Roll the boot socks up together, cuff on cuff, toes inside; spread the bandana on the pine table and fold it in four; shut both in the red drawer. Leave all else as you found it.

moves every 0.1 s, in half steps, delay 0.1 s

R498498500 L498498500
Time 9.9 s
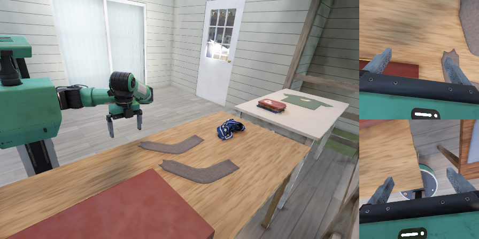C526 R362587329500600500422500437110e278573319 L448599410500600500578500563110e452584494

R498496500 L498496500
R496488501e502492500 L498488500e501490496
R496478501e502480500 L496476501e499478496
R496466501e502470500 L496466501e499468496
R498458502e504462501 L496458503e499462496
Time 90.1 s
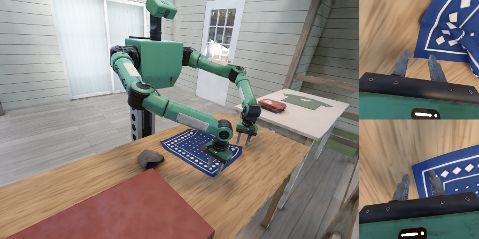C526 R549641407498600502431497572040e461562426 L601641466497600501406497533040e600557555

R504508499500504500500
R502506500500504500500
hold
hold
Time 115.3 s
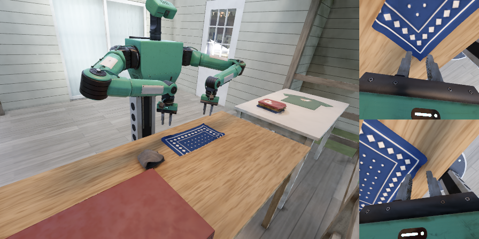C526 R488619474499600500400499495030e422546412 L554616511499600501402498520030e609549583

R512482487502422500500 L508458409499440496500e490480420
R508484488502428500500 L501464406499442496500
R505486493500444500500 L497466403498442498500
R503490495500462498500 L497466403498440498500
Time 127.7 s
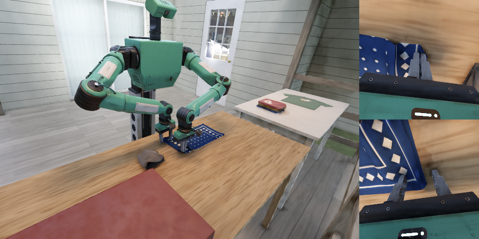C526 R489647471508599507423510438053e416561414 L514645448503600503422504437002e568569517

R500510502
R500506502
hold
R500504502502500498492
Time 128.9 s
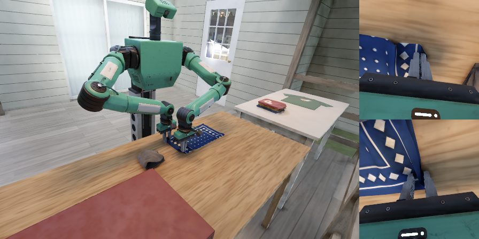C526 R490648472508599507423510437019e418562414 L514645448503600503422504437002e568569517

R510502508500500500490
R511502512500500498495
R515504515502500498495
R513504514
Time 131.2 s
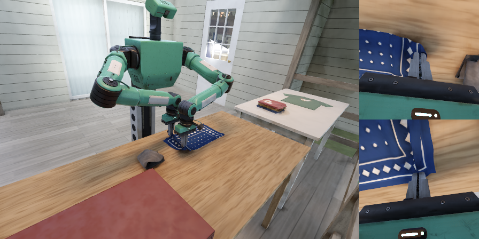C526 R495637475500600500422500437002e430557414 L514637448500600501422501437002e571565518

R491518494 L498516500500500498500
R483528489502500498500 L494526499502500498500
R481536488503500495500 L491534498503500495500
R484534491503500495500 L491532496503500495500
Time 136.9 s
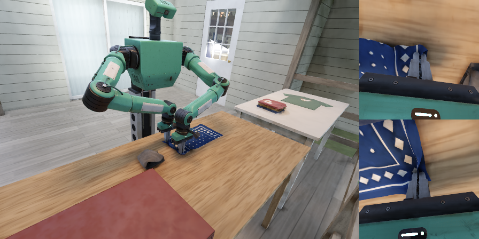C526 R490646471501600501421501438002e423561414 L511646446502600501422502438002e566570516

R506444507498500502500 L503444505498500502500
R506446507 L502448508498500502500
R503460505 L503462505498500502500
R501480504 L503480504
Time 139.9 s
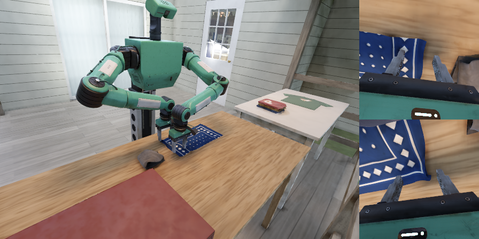C526 R488641470502600502422503438070e418557413 L508641443502600503422503438058e563567513

L500498502
hold
R501498504
hold
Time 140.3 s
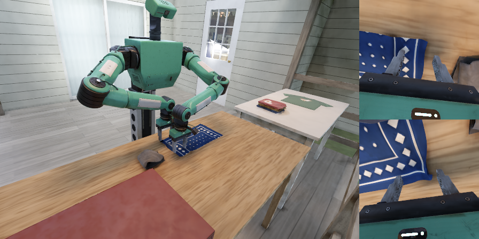C526 R488641470503600502422503438070e418557413 L508641443502600503422504437058e563567513

L501498504
hold
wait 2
R502502500
R504506499
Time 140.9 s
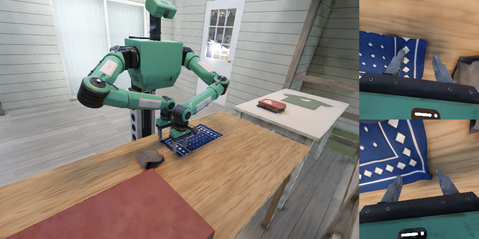C526 R488641470503600502422503438070e418557413 L508641443502600503422504437058e563567513

R504508499
R502508500
hold
hold
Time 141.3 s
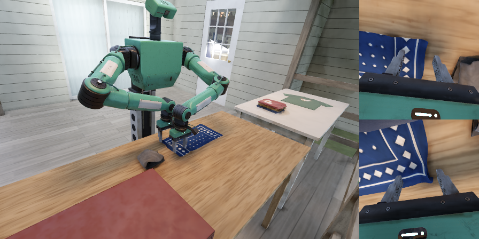C526 R489643469502600502422503438070e419558413 L508641443502600503422504437058e563567513

R500498502
hold
R500502502 L503504504
R500524502 L507530503
R500544502 L509554502
R498538502 L507548503
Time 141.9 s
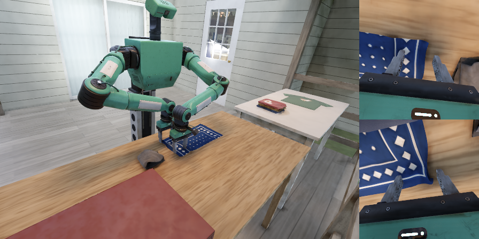C526 R489646469503600502422503438070e419561414 L509645444502600503422504437058e562570514

R498518502 L503524504
L503516504
R498510502 L503512504
R498508502 L503510504
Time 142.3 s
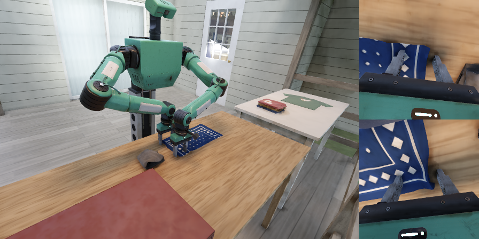C526 R489648469502600501422502437070e420561414 L509648443502600502422502437058e562571514

R498506502502500500490 L503508504502500498492
R501506504 L503506504
R503506505502500500481 L506506507502500498491
R506504507 L508506509
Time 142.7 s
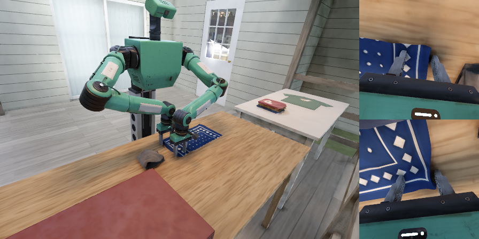C526 R489648469502600502422503438061e420561414 L509648443502600502422502437051e562571514

R508504511500500500490 L510506510502500500490
R511504512 L513506512
R508504511500500500490 L510504510502500500490
R508504511 L510504510500500500490
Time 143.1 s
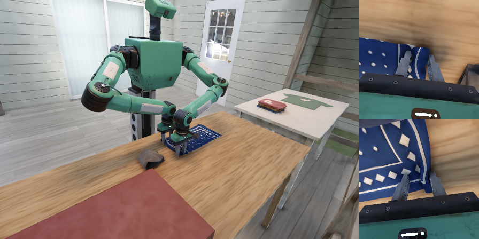C526 R490648470502600502422503438041e421562414 L510648444502600502422503438033e564571515

R508506509500500500490 L508506509500500500494
R508506511 L510506510
R508504511500500502490 L510506510500500500491
R510504510500500502490 L510506510500500500491
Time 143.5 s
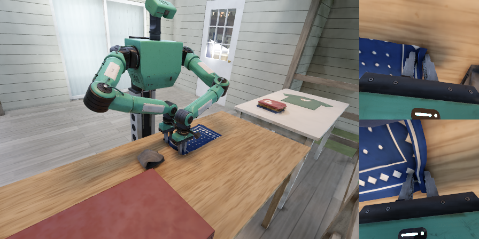C526 R492648472503600502422504438022e423562415 L512648445502600502422503438017e565571516

R510506510500500500493 L510506510500500500495
R513506514500500500493 L513506514500500500495
R516506517 L518506517
R513506514 L515506513
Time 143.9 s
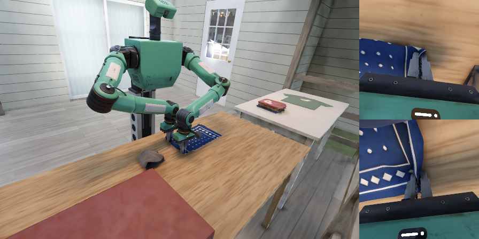C526 R495648474502600503422503437007e428564415 L514647447502600502422503438003e568570518

L510506508
hold
hold
hold
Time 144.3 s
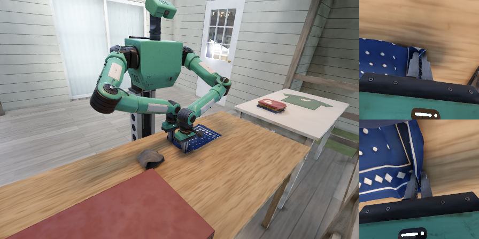C526 R496648475502600502422503437007e428564415 L515647448502600502422503438003e569570519

R501492504498500500500 L503492504
R503474505 L503476505
R506452507496500503495 L503454504498498502500
R504438507 L503440505497498505500
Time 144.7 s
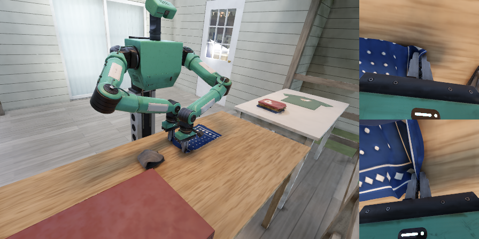C526 R496646475502600502422503437004e429563415 L516646448502600502422503438003e569569519

R503442505496500503500 L503444505
R501458504 L501458504
R501478504 L498478502
hold
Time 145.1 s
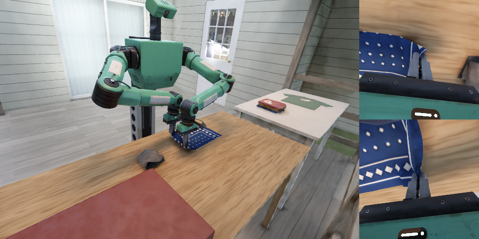C526 R497635476500600500422500437003e431557414 L516635449500600501422501437003e573565520

hold
hold
hold
R508490509498498502500 L508488511498498502500
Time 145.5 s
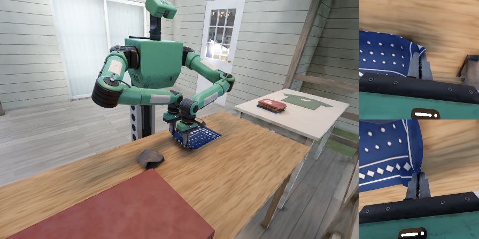C526 R497634476500600500422500438003e431557414 L516634449500600501422501437003e573564520

R516480517496496503500 L520476518496498503500
R533466532495494505500 L537460533495496505500
R544456544495494507500 L548448545493494507500
R555454552494494509500 L558446556494494509500
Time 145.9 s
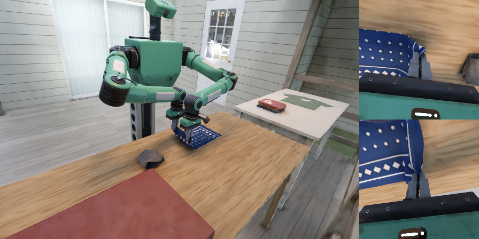C526 R501629480498600498424497435003e438555415 L521629453498600498424497435003e578562524

R561458557492496510500 L566452562494496509500
R563468561491496508500 L568464566494498509500
R566476562491498508500 L570476565492500510500
R566494562491500508500e605494562 L572494565492500510500
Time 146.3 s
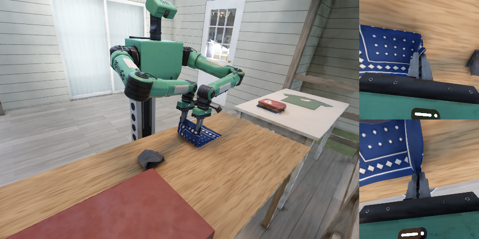C526 R516621493490599491427487433003e465551425 L537619467490599492426487434003e596558546

R563512561491500508500 L570514565494500509500
R558528556493500507500 L565530560493500507500
R553536550493500507500 L558538556493500507500
R541532539 L543532542
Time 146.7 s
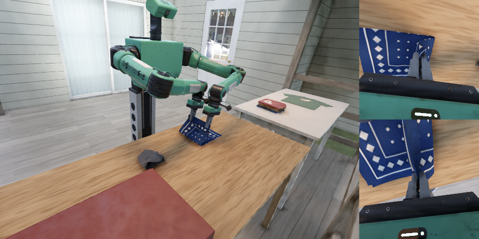C526 R527625503485598487427480435003e479552436 L549623478485598487427480435003e603560563

R526520525496500501500 L528520527498500502500
R508510511 L511510512
R500502502
hold
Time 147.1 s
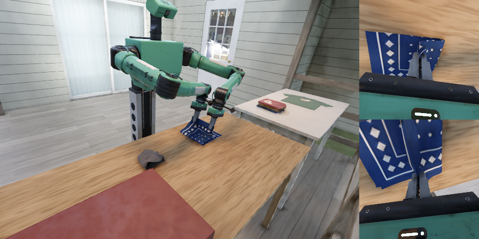C526 R532629508483597484427477435003e487555444 L555628483483598486427478435003e605562573

hold
hold
L498498500498500500500
hold
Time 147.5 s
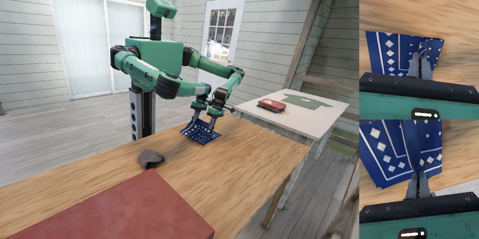C526 R532629508483597484427477435003e487555444 L555628483483598486427478435003e605562573

R496498499
hold
hold
hold
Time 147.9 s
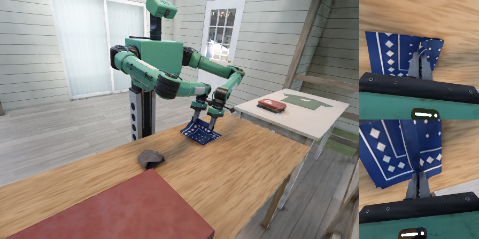C526 R532629508483597484427477435003e487555444 L555628483483597485427477435003e605562574

R504510511497500505500 L509512513496500503500e504500520
R515526523494500509500 L522526526493500507500
R526542540488500513500 L538544545488500513500
R534550548486500513500 L546556554487498515500
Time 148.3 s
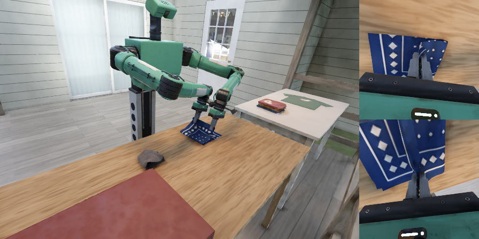C526 R535634512477595480429470436003e493558452 L559633488478596481429471436003e606564583

R529550543488500511500 L540556545488498513500
R520546529493500506500 L526546529493500507500
R509534514 L513532514
R503524505500500500527 L507522507500500500527
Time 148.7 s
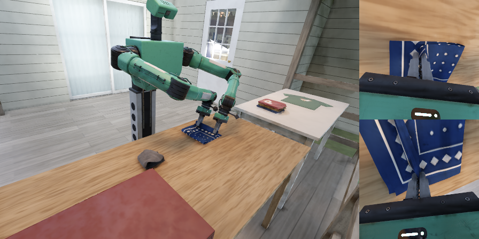C526 R541643518472593475431462439003e499563463 L566642495472593476431463438003e606567594

R501512504 L503510504
hold
hold
hold
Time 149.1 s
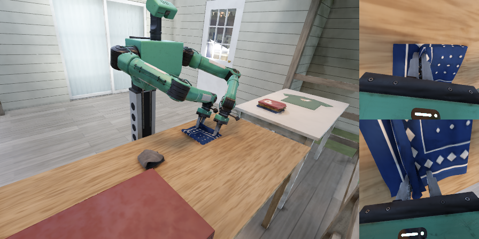C526 R541645519472593475431462438030e500565465 L567645496472593476431463438003e605568595

hold
hold
hold
R498498500502500498500 L498498502
